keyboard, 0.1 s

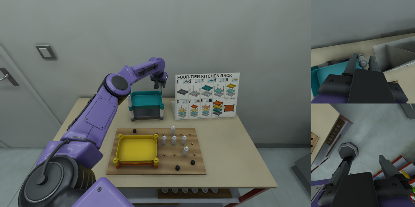R 556 259 -104, 0 100 0, 79 0 -61, 94. L 34 543 751, 15 91 40, 94 -1 -33, 38. Base. Head 38 44. Camera 734, 0 69 72, 100 0 0

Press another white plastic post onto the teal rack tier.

L> r20 s2
